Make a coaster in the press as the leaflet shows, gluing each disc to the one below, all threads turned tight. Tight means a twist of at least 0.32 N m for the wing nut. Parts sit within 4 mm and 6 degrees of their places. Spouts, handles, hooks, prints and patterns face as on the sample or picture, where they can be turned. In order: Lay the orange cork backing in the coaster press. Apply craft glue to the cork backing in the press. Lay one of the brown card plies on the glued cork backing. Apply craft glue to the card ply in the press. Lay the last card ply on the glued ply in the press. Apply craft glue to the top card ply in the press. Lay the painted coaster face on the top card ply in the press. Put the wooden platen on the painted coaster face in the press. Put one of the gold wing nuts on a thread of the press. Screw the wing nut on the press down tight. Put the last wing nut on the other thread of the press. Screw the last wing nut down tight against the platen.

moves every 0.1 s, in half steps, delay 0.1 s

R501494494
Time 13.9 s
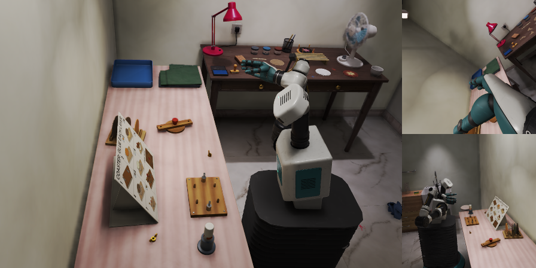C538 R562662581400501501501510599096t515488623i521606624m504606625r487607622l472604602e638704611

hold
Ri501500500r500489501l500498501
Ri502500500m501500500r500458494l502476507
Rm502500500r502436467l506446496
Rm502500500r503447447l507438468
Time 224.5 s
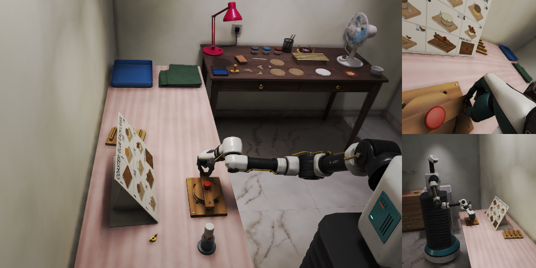C538 R524756511500600499428500570008t512530624i516563625m506544574r490540566l478539560e622715480

R502498498500562498500t506501500i499499500
R502498498500562498500t507502500
R502498498502560498500t508502500
R502498496502558498500
R502498496500556500500t510503500
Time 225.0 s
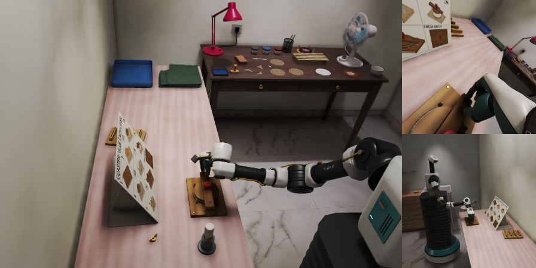C538 R524756511500600500473500596009t510529624i516563626m506544574r490540566l478539560e609719467

R504498496500552500500t512503500
R504498496500550500500t514503500i498499500
R504498496500544498500t515503499
R504498496498538498500t516503499i497498499
R504498496498532498500t518504499
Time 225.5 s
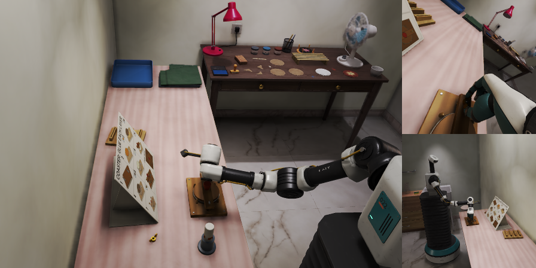C538 R524756511499600501514500599009t508530624i517564626m506544574r490540566l478539560e598717460

Rt520505499
R506496497500510500500t521507499
Rt522508499i496497499
Rt512506500i499495499r500500499
Rt509510498i500491497m500500497r500500497l501500498
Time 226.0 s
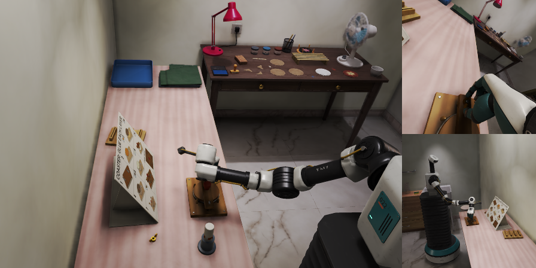C538 R524756511500600501526499596011t508528624i516564626m506544574r490540566l478539560e594715459

R504498496498514498500t507511498i500490497
R504498496498534498500t507509499i500492498m500500497r500500497l501500497
R504496496498544500500t508509499m500500497r500500497
R506496495498544500500i499492498m500500497r500500497l500500497
R506496495498534500500t512506500i498494498m500500497r500500497
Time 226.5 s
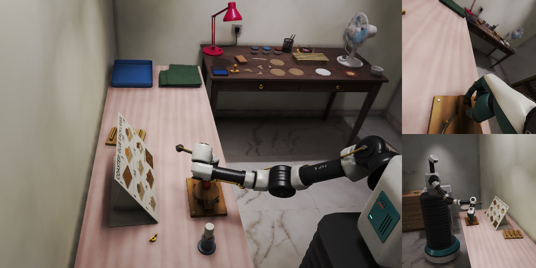C538 R524756511500600500542500591007t503531623i518563626m506544571r490540563l479539557e589712457

Rt514505500i498495498m500500497r500501498l500500498
Rt514504501i497497499l500501499
Rt515503501m501500500r500501500
Rt515502501i497498499m500500502r500501501l500500501
Rt514502501i498498499r500500502
R508496495498500500500t513501501i497499499m500500503l500500502
R508496495498494500500t512499502i497502500m500500504r500499503l500500502
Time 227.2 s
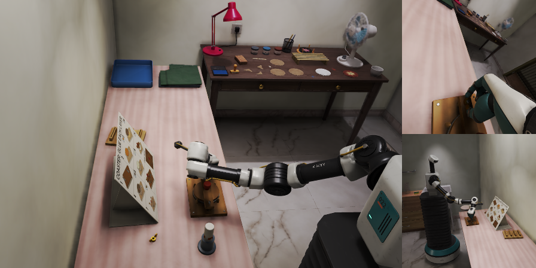C538 R523756511500600500553500585007t500531622i519563625m506544569r490541561l479540555e585709456

R508496495500484500500t512497502i497503500m500500505r500499503l500500503
R508496495500476500500t513497502i497503500r500499503l500500502
R508498495498468500500t515496502i496504500l500500502
R506498497498462500500t517496501r499500502l501499502
R506496497500460500500t518496501i496503500
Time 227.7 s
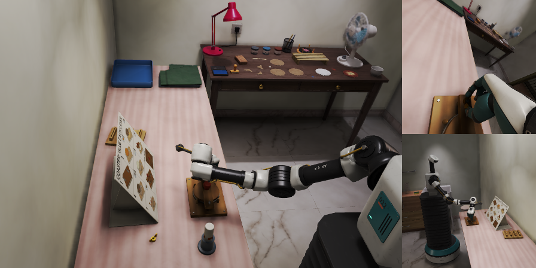C538 R524756511500600501538500593009t505530623i518565625m506544574r491540565l478540558e591713458

R506496499500460500500t516497500i495503500
R504494498500460500500t515497500i496503500r500501500
R502492498498460500500t514498500i495503500
R504486500500460500500
R504480502500460500500t496505499i500496499l500500499
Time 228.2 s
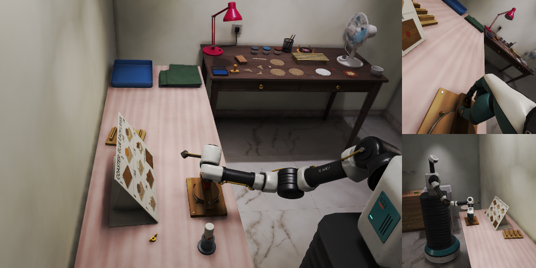C538 R524756510500600500505500600016t523524624i515567625m506544574r490540566l479539560e600718461

R502470500500468500500t492512498i502488497m500500497r500500497l500500498
R498460496500478502500t492520495i503481494l500500497
R487454483500484504500t497528490i504476490m500500497r500500497l501500497
R475452464500486504500t500519493i503484494m500500497r500500497
R459460436499484506500t498488504i498514505m500500502r500500502l500500502
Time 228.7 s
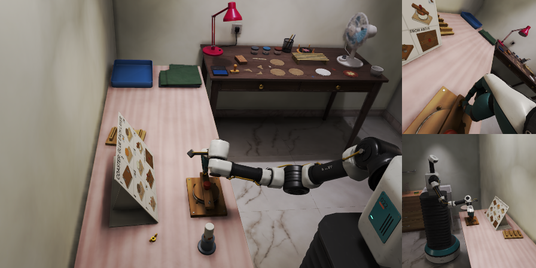C538 R523749510499600500481500598000t517541620i517551621m506544571r490540563l479539557e606718466

R447470415499482506500m500499503r500500502l500500502
R442486403497480508500r500501503
R442496399497480508500t499494501m500500502r500500502l500500501
R462502424497484506500l500500501
R483500462
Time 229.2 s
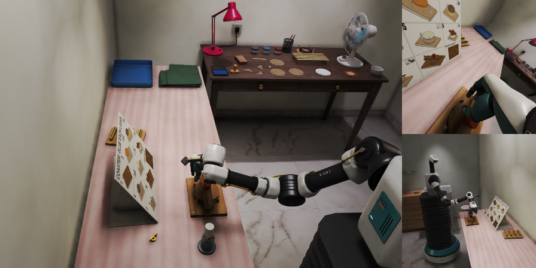C538 R511744490495600498467500594010t515529624i515565625m506543574r490540565l479539559e598721453

hold
hold
R497498488500498500500
R490502471500494500500
R477508446498490502500
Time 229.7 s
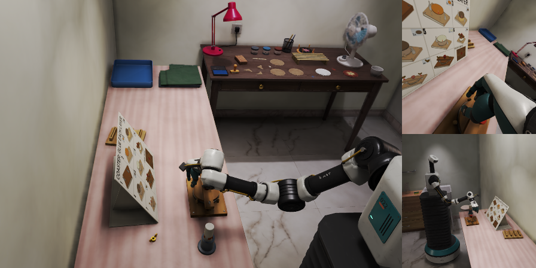C538 R509745485494600497463500593011t515528624i515565626m506544574r490540566l478539559e597721449

R466516427498486504500
R458520410498482504500
R456520404498480504500
R454520400498478504500
R454522400497478506500
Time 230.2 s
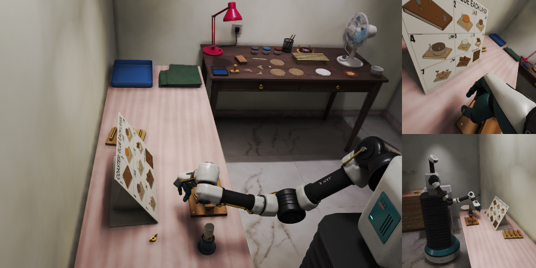C538 R501749467492600495452501588011t515528624i515565626m506544574r490540566l478539559e594722436

R450524403497478506500
R448526409496478506500
R442528423495476508500
R441530439497478508500
R453526464497484506500
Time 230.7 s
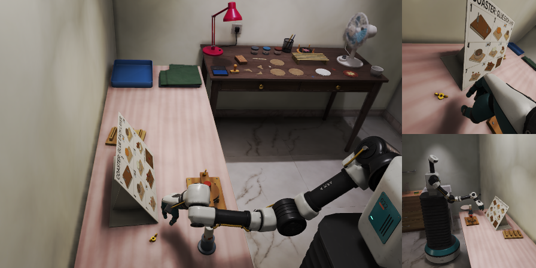C538 R488757445490599490436501577011t515528624i515565626m506544574r490540566l478539559e588718422

R467516481497490506500
R484506495
R496498498500498502500
hold
hold
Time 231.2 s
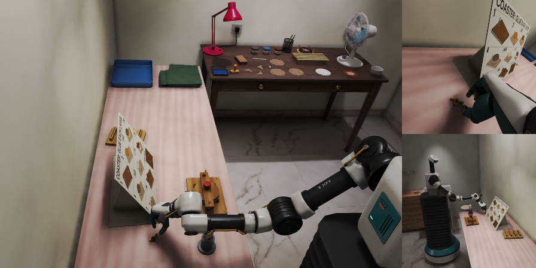C538 R480761440488598488430500571011t515528624i515565626m506544574r490540566l479539559e584715421

hold
R500502498
R500508500
R498514500
R496518498
R498520496
